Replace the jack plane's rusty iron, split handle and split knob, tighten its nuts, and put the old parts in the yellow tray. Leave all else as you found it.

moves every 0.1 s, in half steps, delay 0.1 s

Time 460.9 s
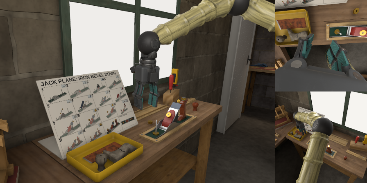C514 R514556442498600500587501550055e611453491

R582496605e575480588
R582498603e578484586
R582500605e582490583
R582500605e584494579
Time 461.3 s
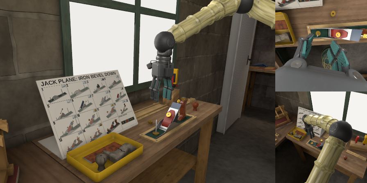C514 R531555465498600500587501550055e628448511

R582504605e586500577
R582504603e588504575
R582506603e591510571
R582508603e593516567
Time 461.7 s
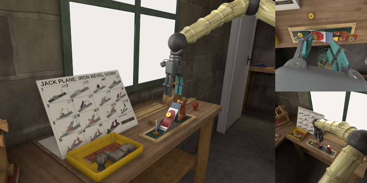C514 R548556487499600500587501550055e647447528

R582512603e595524566
R582514603
R582516603
R582520605e600540554
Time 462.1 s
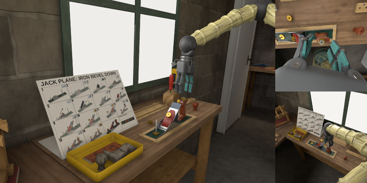C514 R568559512499600500587501550055e674454546

R580524603e598550552
R580530603e599556548
R577534598e593562541
R568540586
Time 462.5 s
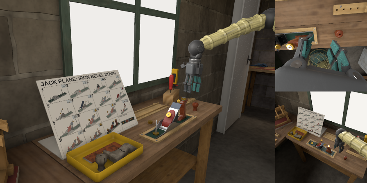C514 R583564532499600500587501550055e691462555

R557542569
R538538547
R522532528
R511526513
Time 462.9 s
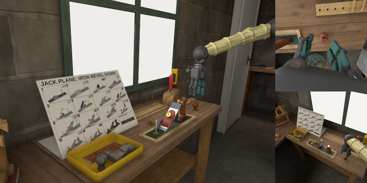C514 R593573545499600500587501550055e706475561

R506520504500498498500
R502510500
hold
hold
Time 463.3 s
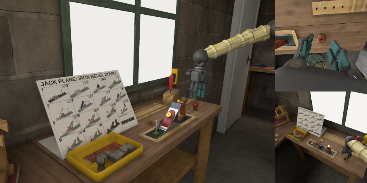C514 R594576546500600500586500550055e706476561

hold
R500510502500502500492e498508502
R498522502e494508502
R498536502e486508501
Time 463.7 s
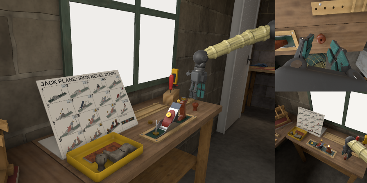C514 R594578547500600500587500550047e706477561

R498546502e480506500
R498550500e480508500
R500544498e484508501
R502530498e492508501
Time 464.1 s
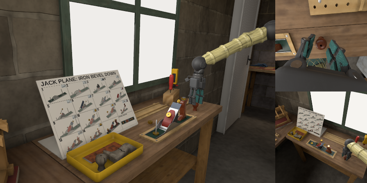C514 R594589547500600499587500550047e701478562

R500516498
R500508498
hold
hold
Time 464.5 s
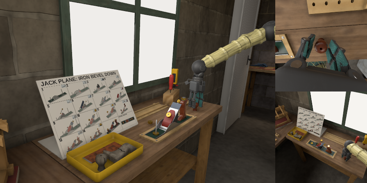C514 R594591547500600500587500550047e700479562

R500498500502500500476
hold
R500498498
hold
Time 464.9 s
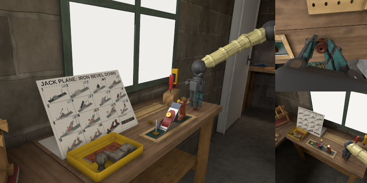C514 R594591547500600500587500550032e700479561

hold
hold
R500486498
R500472498
R500458498
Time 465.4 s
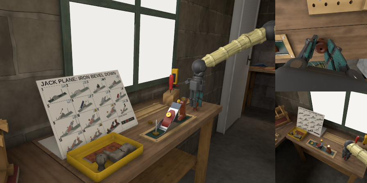C514 R594590547500600500587500550032e700478561

R496450498
R492454497e508492499
R489460493
R477450482
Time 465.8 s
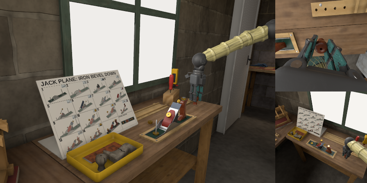C514 R592579547500600500587500550032e703476561

R462436469
R444428445
R432428422e430440468
R425432408e423444464
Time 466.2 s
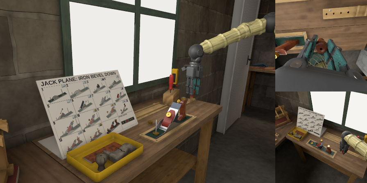C514 R583567539500600500587500550032e696467557

R425442404e419448460
R423452402e417452455
R423460402
R425468404
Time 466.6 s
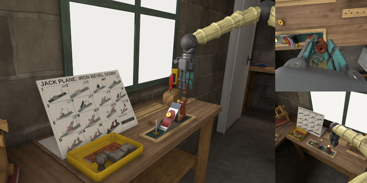C514 R567555517500600501587499550032e677455548

R423474402e412468443
R422478396e410476441
R422480392e411480437
R424486392e413486433
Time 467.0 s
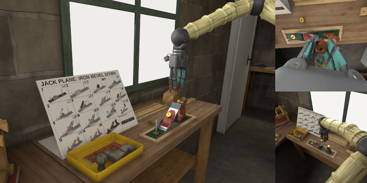C514 R550549495501600501587499550032e657447534

R424496396
R424506398
R428514400
R440526415e428516442
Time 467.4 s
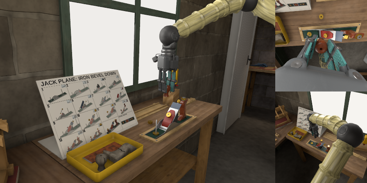C514 R532550469501600500587499550032e633445514

R455532436e445524460
R473532464e464520475
R485528485
R492524493
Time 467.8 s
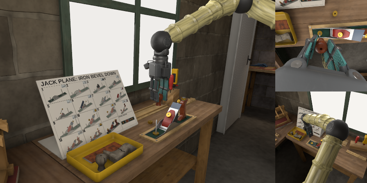C514 R526556459501600500587499550032e625448507

R496522496
R498514498
R500504500
hold
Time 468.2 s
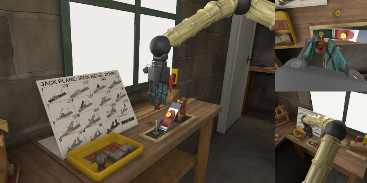C514 R525560458500600500587500550032e622450506

hold
R500506500
R500518500
R500532500
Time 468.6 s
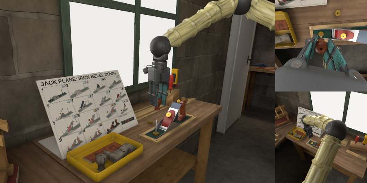C514 R525561459500600500587500550032e622450506

R500540500500500502500
R502540500
R502532498
R500520498
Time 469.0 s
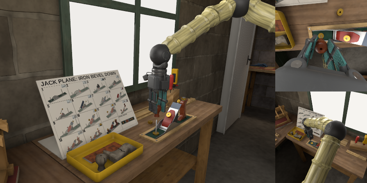C514 R525569459499600500587501550032e620453506

R500512500
R500506500
hold
hold
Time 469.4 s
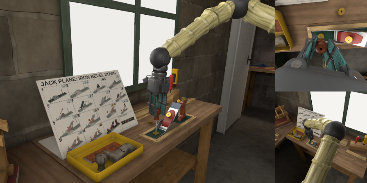C514 R525572459499600500587501550032e619455506

R502500498
R502502498
R502504500
R500506500
R500508500
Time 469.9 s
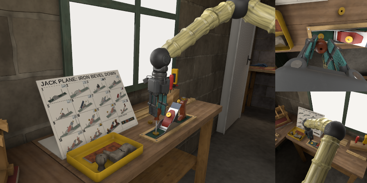C514 R525572459499600500587501550032e619455506

R500508498
R500506498e500510506
Re501508508
hold
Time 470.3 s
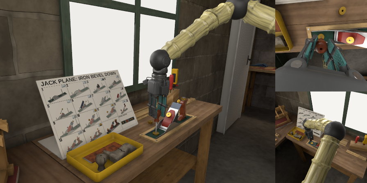C514 R525574459499600500587501550032e619457506

hold
R500510498
R500524498
R500544500
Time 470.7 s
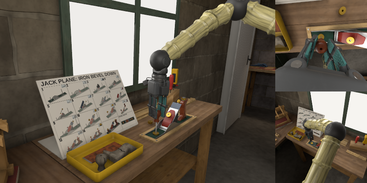C514 R525575459499600500587501550032e618457506

R500556500
R500550500
R500534500
R502522500
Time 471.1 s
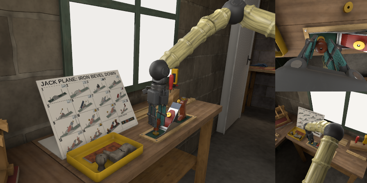C514 R525586459499600500587500550032e615462505

R502514500
R500506498
R500502500500500500517
hold
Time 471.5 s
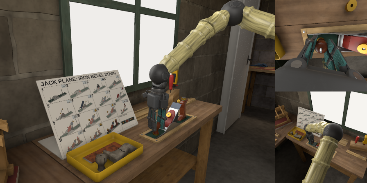C514 R525589459499600500587501550032e614463505

hold
R500498498
hold
hold
hold
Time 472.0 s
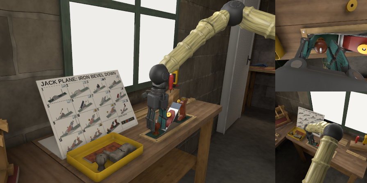C514 R525589459499600500587501550049e614463505

R500488500
R500472500
R500450498e517480509
R502436498500500500474
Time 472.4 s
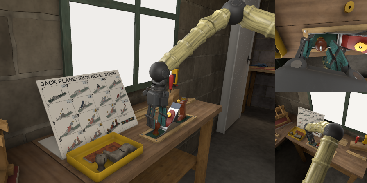C514 R525583459499600500587501550049e616461506

R502442502504500502500
R504456502508498505500
R510466505513498509500
R517470511521500514500
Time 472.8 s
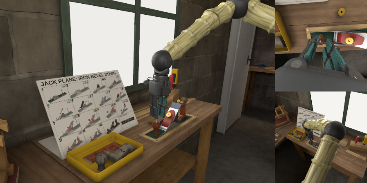C514 R526573460495600505586502551023e620452504

R534466521531498518500
R550460530540498525500e535396439
R565456541548498532500e541384415
R576460548552498532500e536388393
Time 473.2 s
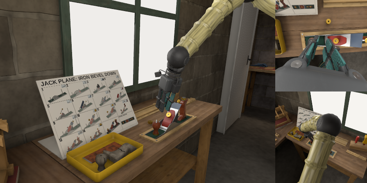C514 R534566465479594527585504552023e625437497

R582466553556498532500e525408384
R582472557556498532500e510436392
R582476559556498532500e493466409
R580480558556498532500e474494422
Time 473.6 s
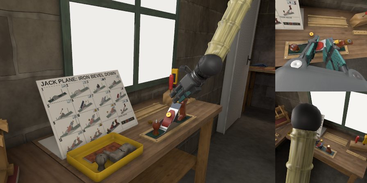C514 R554558479455564562583503556023e631416471

R574486556554500532500e453520428
R562492553552500530500e437540433
R547498544544500526500e432552443
R534504533536500521500e435556455
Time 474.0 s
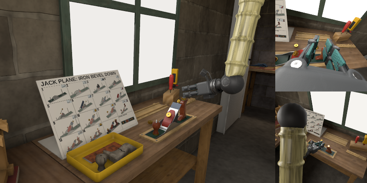C514 R566556489445532577582502557023e624420461

R520506524527500516500
R511508519521502512500
R505510516517502509500
R501510512513500507500
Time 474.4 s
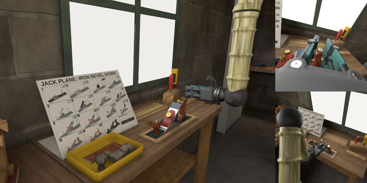C514 R570557495443511581582501558023e613430454

R500506506508500505500
hold
hold
hold
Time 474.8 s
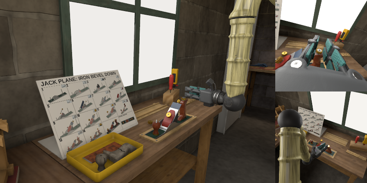C514 R570558496442505582582500558023e609435452

R497502508
R493506515
R486510527
R481512535e494514524
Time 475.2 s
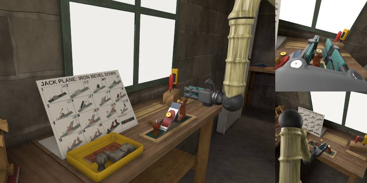C514 R568560499442505582582500558023e608437453

R486512531e494514524
R490512519
R495510510
R498508502
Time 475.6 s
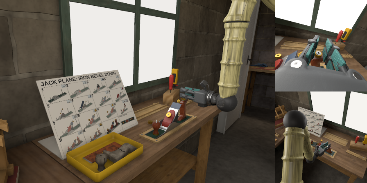C514 R566562504443505582582500558023e607439456

R500508500
R500506500
hold
R500502500500500500486
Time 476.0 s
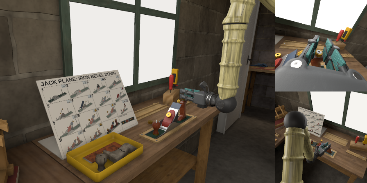C514 R566563504442505582582500558023e606440457

hold
hold
hold
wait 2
R500492500
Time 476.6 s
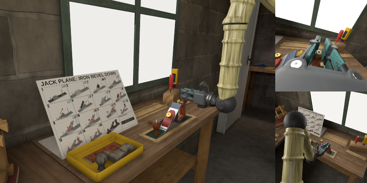C514 R566563504443505582582500558015e606441456

R498482498
R496474494500498500500
R493472487e516476495
R478472472500498500500e515476485
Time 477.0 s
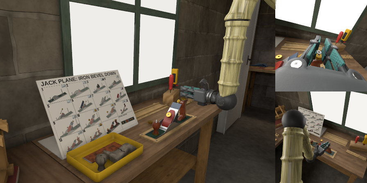C514 R565559503442505581581500558015e608437455

R460472453500498500500e512478469
R439478429500496500500e504486454
R425486410e494498445
R415496401500496500500e485510441
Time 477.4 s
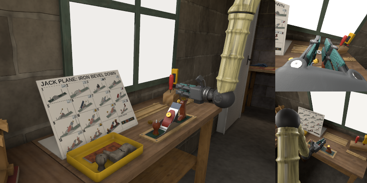C514 R555554491440505580580500560015e610433449

R413508401500494500500e480522442
R417518403500494500500e476532444
R421524406500494500500e474540448
R434526421500494500500e473540458
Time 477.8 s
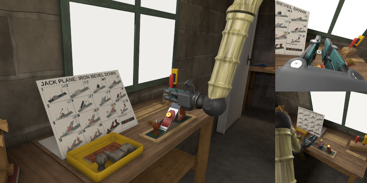C514 R537557470438505578579500562015e606437437

R449530438e476540468
R467528459500496500500e482534479
R482524477e487524487
R489522487e487524493
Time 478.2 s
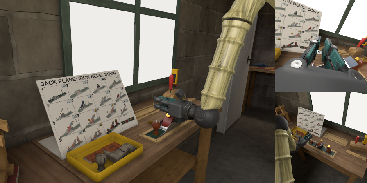C514 R527563458436505577577500564015e601446429

R493520491500498500500e488522495
R496514496
hold
hold
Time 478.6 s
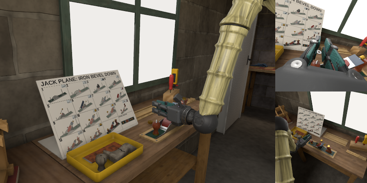C514 R526567456436505576576500564015e599450428

hold
R502510500
R504522500502500500500
R506534500502498502500e484532501
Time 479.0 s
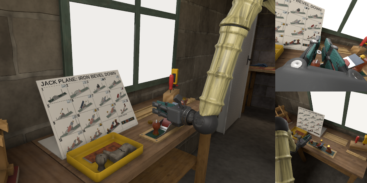C514 R526569456436505576576500565015e598452427

R506538500e480540525
R504532502e483534537
R502520502e490524531
R500508500e495514518
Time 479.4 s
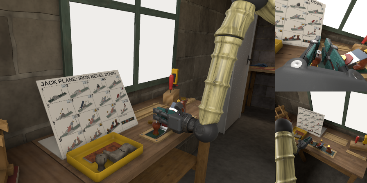C514 R527575457435504576576500565015e595458433

R500502498e498506506
Re498502500
hold
hold
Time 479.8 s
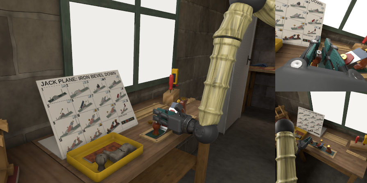C514 R527576457435504576576500565015e594459434

hold
R500500500
R500502500
R500504500
R500506500
R500506500
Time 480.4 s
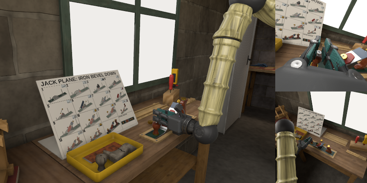C514 R527576457435504576576500565015e594459434

R500508500
hold
hold
hold
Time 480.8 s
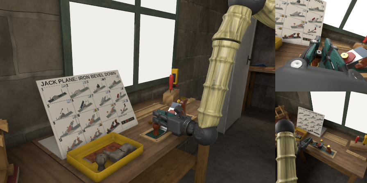C514 R527578457435504576576500565015e594461434

R500504498
R500508500
R500510500
R500508500
hold
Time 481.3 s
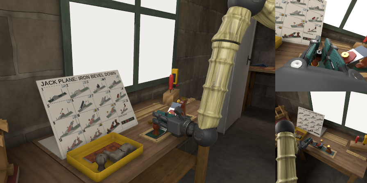C514 R527579457435504576576500565015e593462433

R500502500500500500510
R500500500500500500508
hold
hold
